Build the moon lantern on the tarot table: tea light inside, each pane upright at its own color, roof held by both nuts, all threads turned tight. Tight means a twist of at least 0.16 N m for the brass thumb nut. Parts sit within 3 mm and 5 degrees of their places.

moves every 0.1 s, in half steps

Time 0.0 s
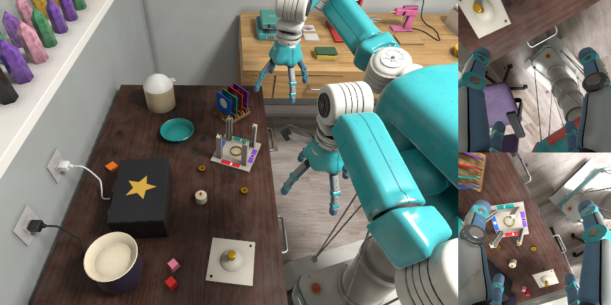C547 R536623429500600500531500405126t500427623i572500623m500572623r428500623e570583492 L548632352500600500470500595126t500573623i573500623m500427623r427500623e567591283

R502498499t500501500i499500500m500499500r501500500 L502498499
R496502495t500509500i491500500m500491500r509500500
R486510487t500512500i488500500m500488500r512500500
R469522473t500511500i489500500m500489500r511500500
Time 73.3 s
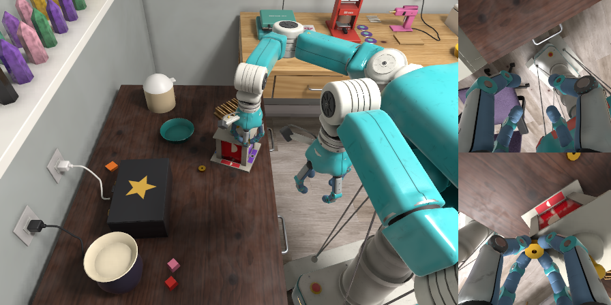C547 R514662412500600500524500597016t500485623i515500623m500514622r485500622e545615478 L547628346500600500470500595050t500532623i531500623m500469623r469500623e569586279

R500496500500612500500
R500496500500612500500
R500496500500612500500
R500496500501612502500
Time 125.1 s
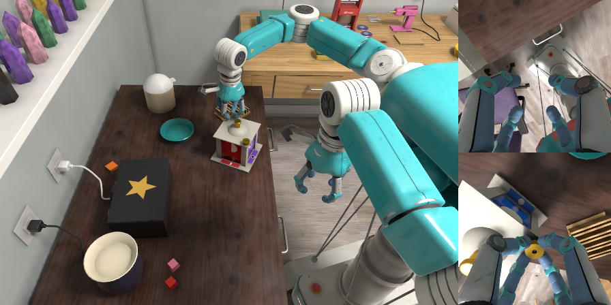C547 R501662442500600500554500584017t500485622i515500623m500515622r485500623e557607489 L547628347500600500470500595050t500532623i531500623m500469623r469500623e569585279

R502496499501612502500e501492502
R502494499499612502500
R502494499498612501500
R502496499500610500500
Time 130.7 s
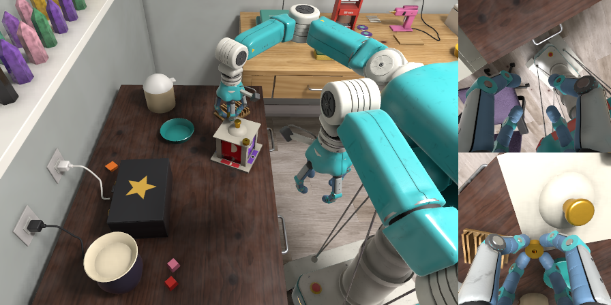C547 R501662442500600500400500491021t500483623i517500623m500517623r483500624e557608489 L547628346500600500470500595050t500532623i531500623m500469623r469500623e569585279

R502498501500602500500t500502500i495500500m500495500r501500499
R502498501500604500500t500502499i496500498m500496498r505500497
R502498499500604500500t500507496i488500493m500488493r513500493
R502498499500606500500t500512493i482500489m500482489r520500489
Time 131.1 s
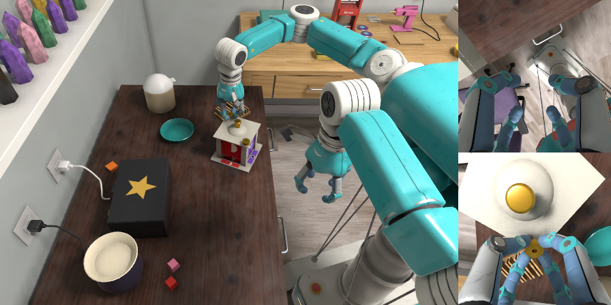C547 R501662442500600500421500562018t500484623i515500623m500515623r485500623e557608489 L547628346500600500470500595050t500532623i531500623m500469623r469500623e569585279

R502496499500606500500t500511494i484500491m500484491r517500491
R502496499499606502500t500508496i487500493m500487493r514500493e501492502
R502496499499606502500
R502494499500606500500
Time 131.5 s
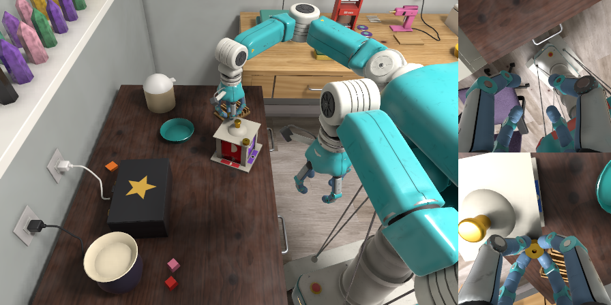C547 R501662442500600500487500599017t500485622i515500623m500515623r485500623e557607489 L547628347500600500470500595050t500532623i531500623m500469623r469500623e569586279

R502496499500606500500
R502496499501606502500
R502496499501604502500
R502496499498606501500
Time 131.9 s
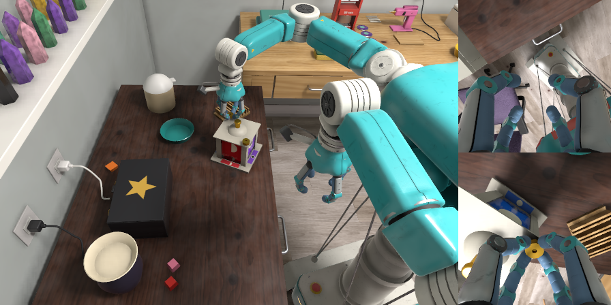C547 R501662442500600500560500580017t500485622i515500623m500515623r485500623e557607489 L547628347500600500470500595050t500532623i531500623m500469623r469500623e569585279

R502496499498606501500
R500496500500606500500
R500496500500606500500
R502496499501606502500
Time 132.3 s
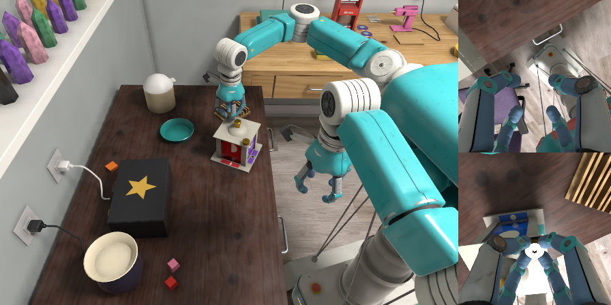C547 R501662442500600500599500515017t500485622i515500623m500515623r485500623e557607489 L547628347500600500470500595050t500532623i531500623m500469623r469500623e569585279

R502494501501606502500t500509495i485500492m500485492r515500492
R501496502500604500500t500508496i487500493m500487493r513500494
R500496500500604500500
R502494501500606500500
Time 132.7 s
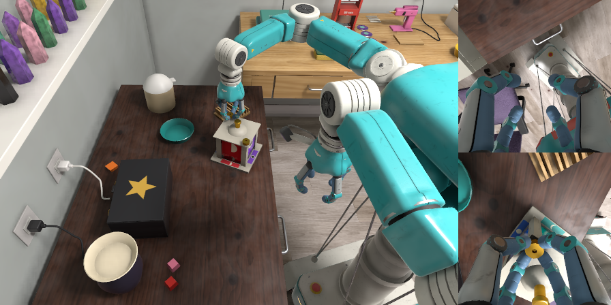C547 R501662442500600500581500442017t500485622i515500623m500515623r485500623e557607489 L547628346500600500470500595050t500532623i531500623m500469623r469500623e569585279

R502496501500606500500t500509496i486500493m500486493r515500493
R501496502500606500500t500508496i487500493m500487493r514500493
R501496502501606502500t500509496i486500493m500486493r515500493
R502496501501606502500t500507497i489500495m500489495r511500495
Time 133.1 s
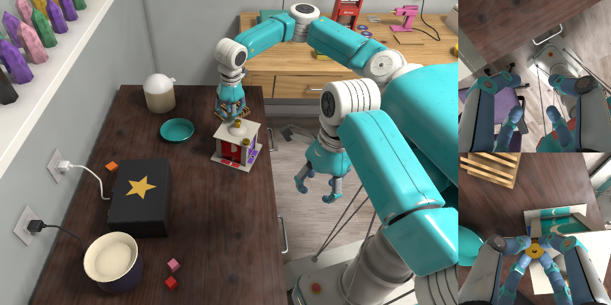C547 R501662442500600500517500401017t500485622i515500623m500515623r485500623e557607489 L547628346500600500470500595050t500532623i531500623m500469623r469500623e569585279

R502494501500606500500t500502499i496500498m500496498r504500498
R502494501500600500500t500499500i501500500m500501500r499500500
R502494501500568500500t500498500i502500500m500502500r498500500
R502492501t500497500i503500500m500503500r497500500
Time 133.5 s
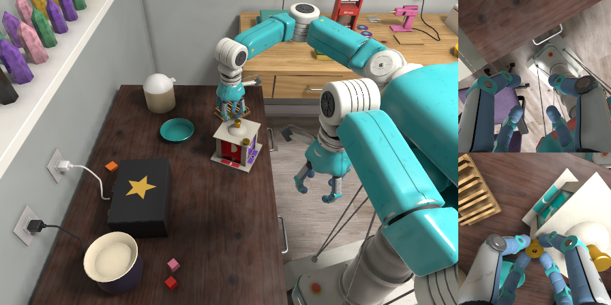C547 R501662442500600500453500412021t500483623i517500623m500517623r483500624e557607489 L547628346500600500470500595050t500532623i531500623m500469623r469500623e569585279

R502492499500466500500t500496500i504500500m500503500r496500500e502494499
R500496500500416500500t500497500e499494498
R502498499500392500500m500503500r497500500
R502498499500388500500t500499500i502500500
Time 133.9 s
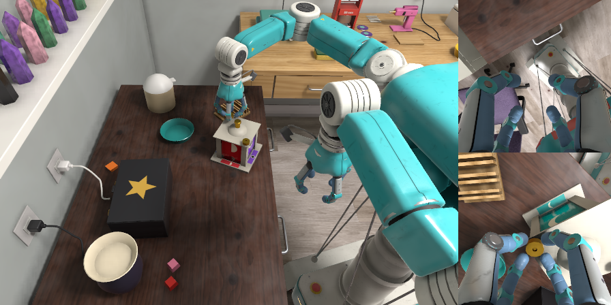C547 R501661442500600500498500400027t500480623i520500623m500520623r480500624e557606489 L547628346500600500470500595050t500532623i531500623m500469623r469500623e569585279

R502496499500388500500t500499500
R501498502500388500500
R501498502500388500500
R502498499500388500500
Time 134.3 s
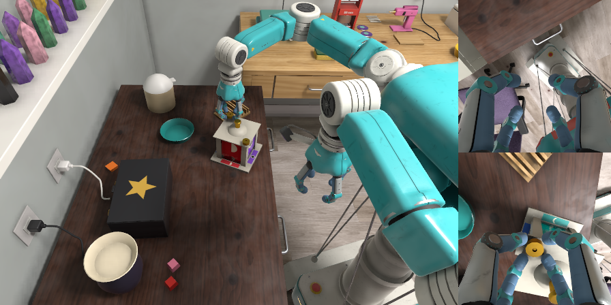C547 R501661442500600500572500430029t500479623i521500623m500521623r479500623e557606489 L547628347500600500470500595050t500532623i531500623m500469623r469500623e569585279

R502496499502386499500
R502496499502386499500
R500496500500388500500
R502498499500388500500
